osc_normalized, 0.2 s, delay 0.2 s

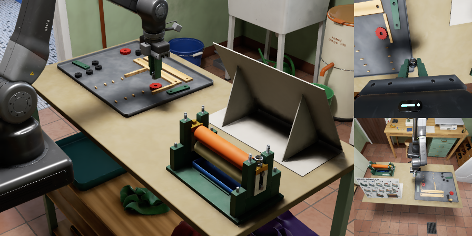R 560 22 138, 0 0 -100, 0 -100 0, 21. Base. Camera -288 -1275 890, 50 70 -51, 81 -59 -1

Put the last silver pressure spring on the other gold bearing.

[-0.081, -0.286, 0.059, 0.001, -0.006, 0.008, 0.99, 0.000, 0.000, 0.000]
